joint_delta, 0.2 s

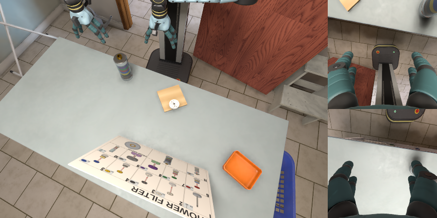R joints 99 60 -88 105 -83 98 135, 459 -269 163, 0 0 -100, 0 100 0, 112, tips 19 -66 131, 19 66 131, -19 66 131, -19 -66 131. L joints 105 29 -94 108 -77 89 -12, 403 52 155, 0 0 -100, 0 -100 0, 112, tips 19 66 131, 19 -66 131, -19 -66 131, -19 66 131. Torso joints 643. Base. Camera 956 221 725, -36 -11 -93, -26 97 -1

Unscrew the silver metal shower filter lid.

R499493499493499500500500 L498502499496500500494500 B530518475
